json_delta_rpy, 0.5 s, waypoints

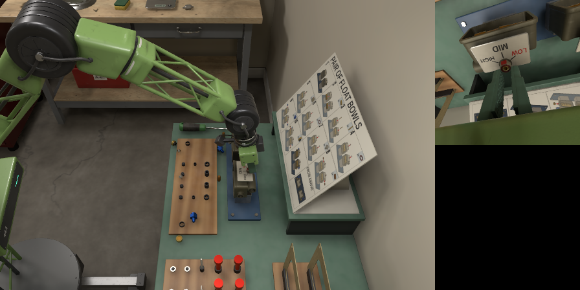R 982 -102 1022, 21 -5 -98, 19 98 -1, 14. Base. Camera 740 -722 1866, 14 65 -75, 98 -20 1

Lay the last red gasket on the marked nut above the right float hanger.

{"arm": {"position": {"x": -1.0, "y": 0.2, "z": -2.6}, "grip": 0.18}, "base": {"forward": 0.1, "left": 0.0, "turn_left": 0.0}}
